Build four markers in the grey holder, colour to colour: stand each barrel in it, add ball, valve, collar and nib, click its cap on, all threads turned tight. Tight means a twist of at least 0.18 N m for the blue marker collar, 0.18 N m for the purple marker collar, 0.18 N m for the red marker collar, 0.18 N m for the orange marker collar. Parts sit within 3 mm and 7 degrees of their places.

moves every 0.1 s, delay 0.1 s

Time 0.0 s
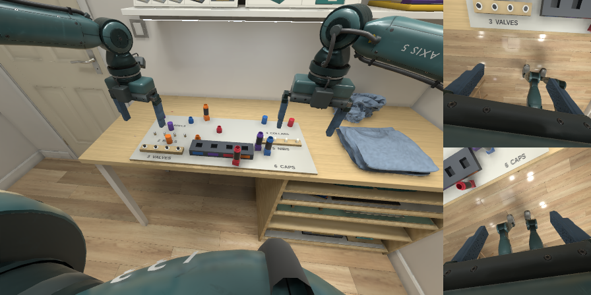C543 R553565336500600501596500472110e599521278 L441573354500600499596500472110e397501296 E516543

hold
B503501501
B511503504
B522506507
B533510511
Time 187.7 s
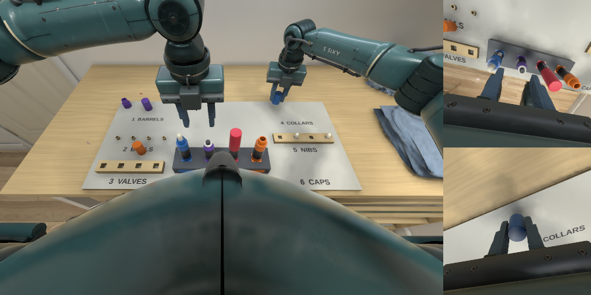C557 R547603369500600501599501483027e589541306 L483573316500600500600500503046e407529306 E500557

R462479469499497500500 L459513530500495500500e471505483
R460480468500497500500 L459515530500495500500
R460480468500498500500 L460516530500495501500
R460480469499498500500e489488505 L460516530500495501500
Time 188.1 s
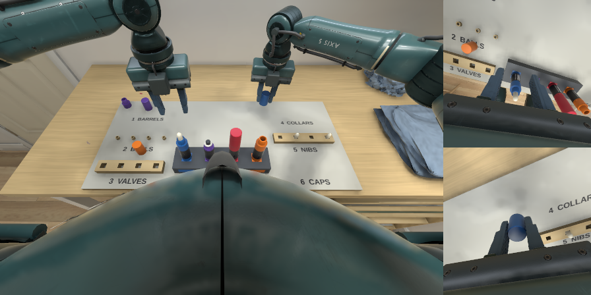C557 R531593356500600501599500487027e588537307 L466578329500600499599500510046e395531299 E500557

R460481469499497500500 L460516531501495500500
R460481468499497500500 L459516530501495500500
R460481468500497500500 L459515530500495500500
R460480469500497501500 L460515530500495500500
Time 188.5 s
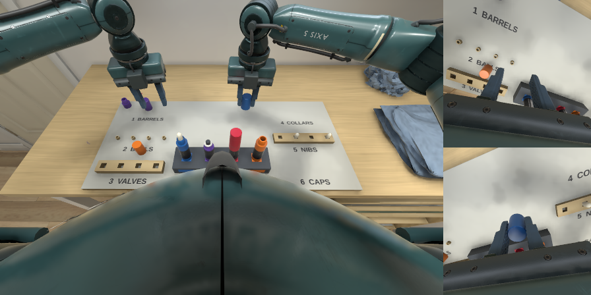C557 R514585342500600501600500491027e580532310 L448585342500600500598500518046e390535294 E500557

R460481468 L460515530501495501500
R460480468500498500500 L460516530501495501500e498503498
R460480468500497500500 L460516530500495500500e501502501
R460481469500497500500 L460515530500495500500e503503502
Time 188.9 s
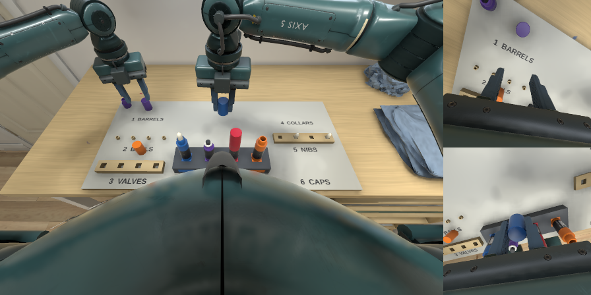C557 R496577328500600501600500494027e568527313 L431592355500600500597500525046e389537293 E500557

R460482469499497500500 L461515530501495500500
R462483470 L463515529501496500500
R465488472500498501500 L466515526500496501500
R475499480500498501500 L476515519500497501500
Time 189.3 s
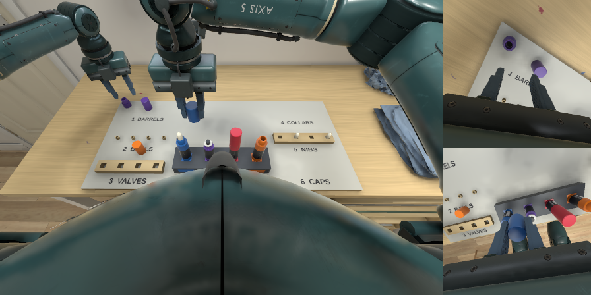C557 R480569315500600501600500498027e552523313 L414598367501600499595500531046e393539296 E500557

R486509489 L487513511501498500500
R494509496 L495508505
hold
hold
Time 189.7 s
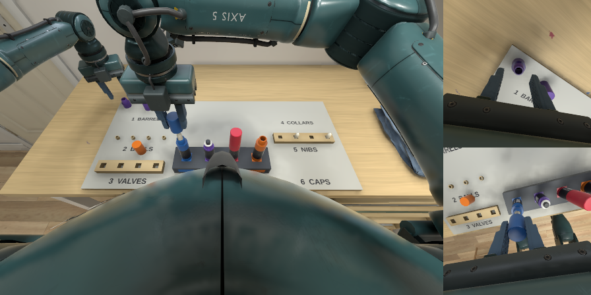C557 R474571311500600500600500499027e549524313 L408603371500600500594500534046e395541297 E500557

R501500500
hold
hold
R501506500 L501506501
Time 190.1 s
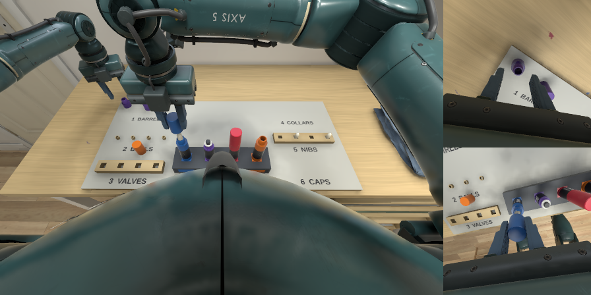C557 R474571311500600500600500499027e549524313 L409603372500600500594500534046e395541298 E500557

R501513500 L502514502
R501519500 L502521501
R500521499 L501523500
R500519499 L500519500
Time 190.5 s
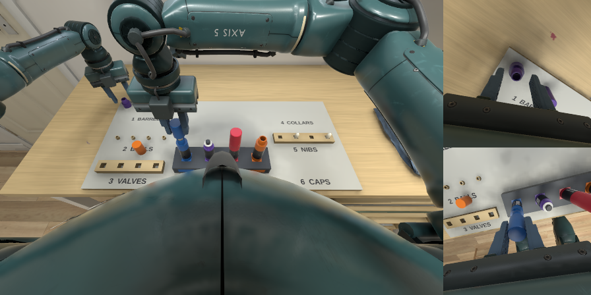C557 R474578311500600500600500499027e549528313 L409610372500600500594500534046e396544298 E500557

R500516500 L500513500500500500460
R500513500 L500507500500500500460
R500512500 L500503500500500500460
R500510500 L500500500500500500467
